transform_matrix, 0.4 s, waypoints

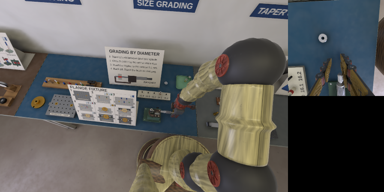R 352 73 44, 0 1 -100, -99 -16 0, 27. Camera 32 209 937, 40 11 -91, 27 -96 0
matrix: 0.159 -0.987 -0.004 0.352 -0.987 -0.159 0.006 0.073 -0.007 0.002 -1.000 0.044; gripper: 0.027

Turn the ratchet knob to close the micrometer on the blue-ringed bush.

matrix: 0.158 -0.987 -0.006 0.353 -0.987 -0.158 0.007 0.074 -0.008 0.005 -1.000 0.061; gripper: 0.026
